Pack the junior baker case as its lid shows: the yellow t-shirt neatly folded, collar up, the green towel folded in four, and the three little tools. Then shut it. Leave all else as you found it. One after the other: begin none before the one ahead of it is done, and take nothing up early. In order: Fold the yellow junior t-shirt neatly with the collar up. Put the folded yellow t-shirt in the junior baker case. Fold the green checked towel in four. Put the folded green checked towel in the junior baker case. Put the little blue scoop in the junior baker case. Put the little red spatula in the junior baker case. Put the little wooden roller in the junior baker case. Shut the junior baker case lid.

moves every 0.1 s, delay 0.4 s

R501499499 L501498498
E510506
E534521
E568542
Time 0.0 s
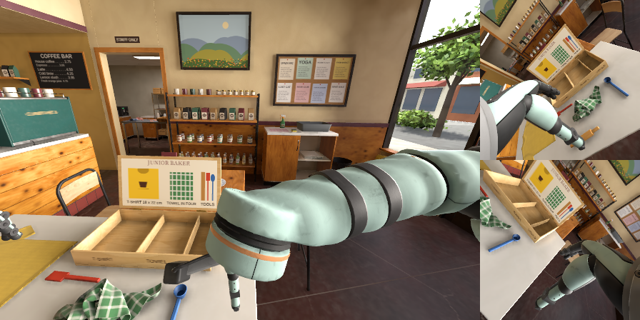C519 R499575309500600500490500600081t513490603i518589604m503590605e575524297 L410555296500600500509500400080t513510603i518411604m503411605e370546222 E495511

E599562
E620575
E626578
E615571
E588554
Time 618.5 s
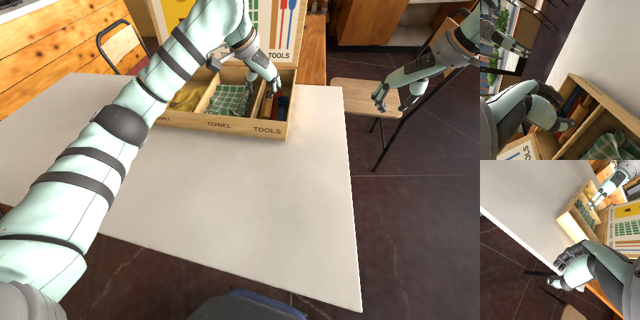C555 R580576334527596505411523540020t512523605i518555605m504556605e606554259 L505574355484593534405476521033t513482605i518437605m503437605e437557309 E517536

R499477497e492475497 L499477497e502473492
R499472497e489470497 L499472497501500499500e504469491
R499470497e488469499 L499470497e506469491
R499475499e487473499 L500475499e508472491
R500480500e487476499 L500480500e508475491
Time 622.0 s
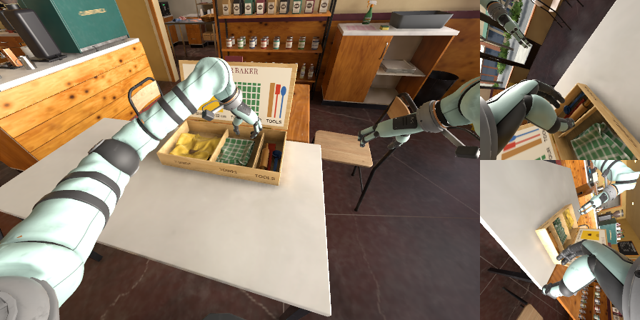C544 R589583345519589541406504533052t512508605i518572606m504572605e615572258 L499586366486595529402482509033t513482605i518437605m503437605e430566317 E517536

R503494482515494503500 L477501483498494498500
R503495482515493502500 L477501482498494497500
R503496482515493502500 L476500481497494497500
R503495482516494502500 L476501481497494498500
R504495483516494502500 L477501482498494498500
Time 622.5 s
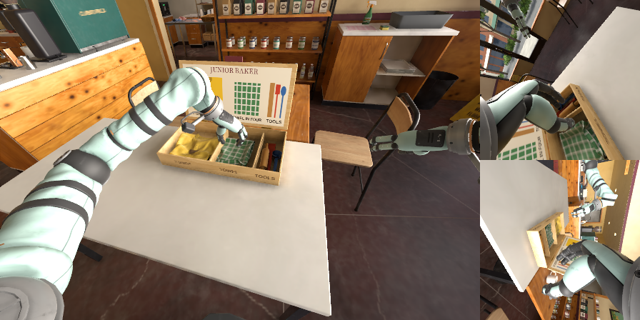C544 R591580336509575565403492523052t512508605i518572606m504572605e620583245 L487587357487596525401487499033t513482605i518437605m503437605e415568311 E517536

R504496483515494503500 L477501483498494498500
R503495483515494502500e487523488 L478501483497494498500e478500481
R503495484514494502500 L479501483497495498500
R503496485513495502500 L479501484498495498500
R503497486513495502500 L481501485498495498500
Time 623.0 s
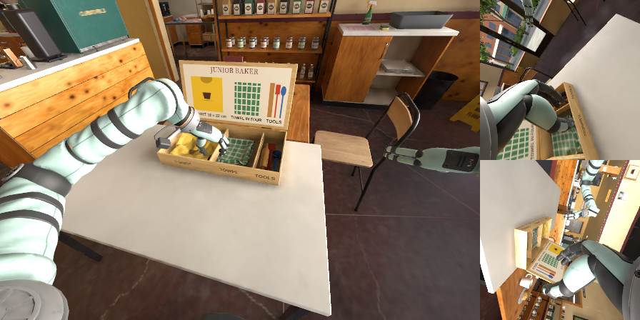C544 R593578328497553585402483507052t512508605i518572606m504572605e619596232 L475589346489597521401492488033t513482605i518437605m503437605e399567302 E517536

R502496487512495502500 L482500485498495498500
R502496488511495502500 L484500486498496498500
R502497489510496501500 L485500488499496499500
R502497490509497501500 L486500489499496499500
R502497491509497501500 L487500489499497499500
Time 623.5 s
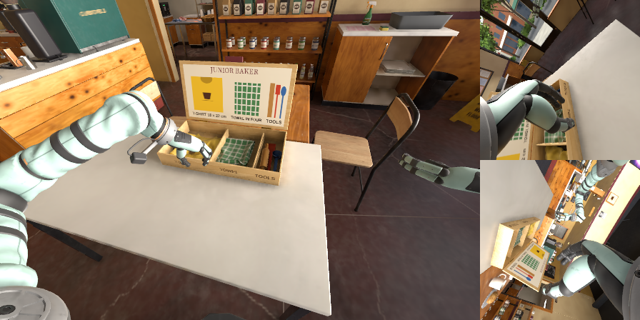C544 R595575320486528595403479492052t512508605i518572606m504572605e612606225 L464590338492598516403495478033t513482605i518437605m503437605e387565291 E517536

R502497492508497501500 L488500491499497499500
R502497492507497501500 L490500492499497499500
R501497493506497501500 L491500492499498499500
R501497494506497501500 L491500492499498499500
R501498494505498501500 L492499493499498500500
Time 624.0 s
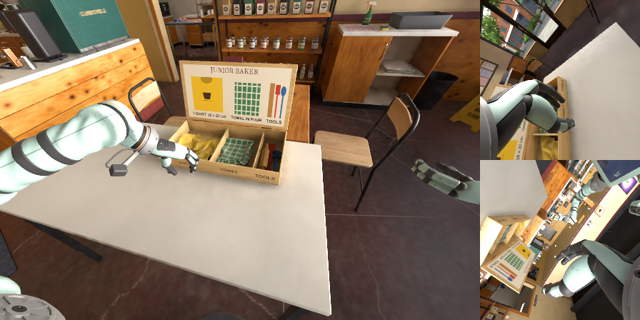C544 R596573315478510597404479481052t512508605i518572606m504572605e607612222 L456591332493599514404498471033t513482605i518437605m503437605e379561280 E517536

R501498494505498501500 L493499493499498500500
L495499495
R500498498
hold
hold
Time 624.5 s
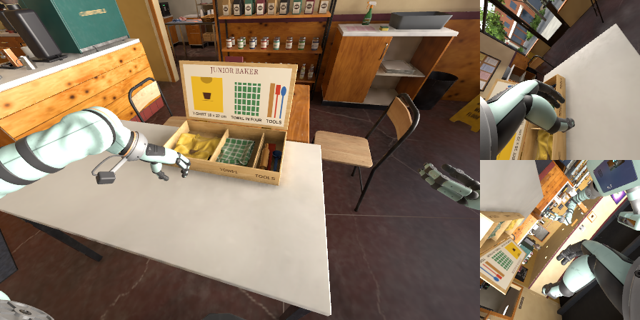C544 R597572311474499596406480474052t512508605i518572606m504572605e605614222 L452591328495599512406499467033t513482605i518437605m503437605e375559273 E517536

hold
B500496500
B499487501
B499476503
B499465503
B498454504
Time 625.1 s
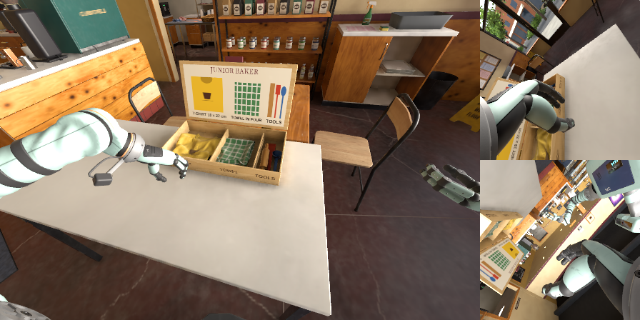C544 R597572311473497596406480473052t512508605i518572606m504572605e604614222 L451592327495599511406499466033t513482605i518437605m503437605e375559271 E517536

B498446505
B498441505
B497438506
B497436506
B498437506
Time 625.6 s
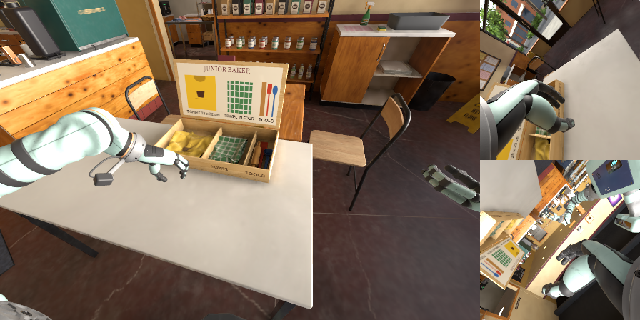C544 R598572311473497596406480473052t512508605i518572606m504572605e606614221 L452592327495599511406499466033t513482605i518437605m503437605e376559271 E517536

B498440505
B497445505
B498452504
B499461503
B499472503
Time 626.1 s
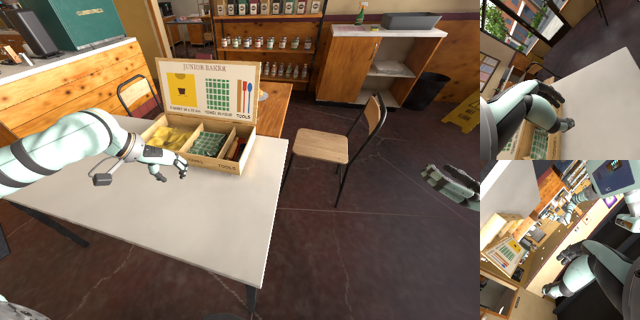C544 R597572311473497596406480473052t512508605i518572606m504572605e604614222 L451592327495599511406499466033t513482605i518437605m503437605e375559272 E517536

B499483502
B500493502
B504495508
B510490520
B516482532
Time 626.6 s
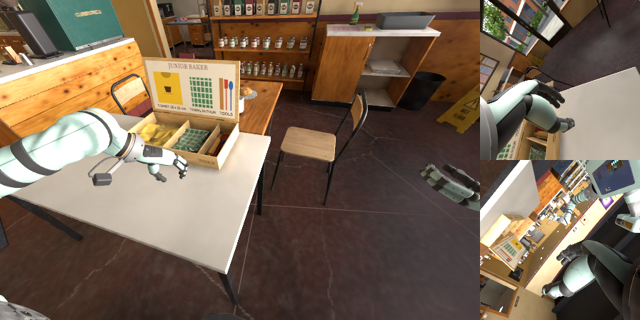C544 R596573311473497596406480473052t512508605i518572606m504572605e603614223 L450591328494599512406498466033t513482605i518437605m503437605e373559272 E517536

B521476543
B526470553
B531466561
B535463568
B537461573
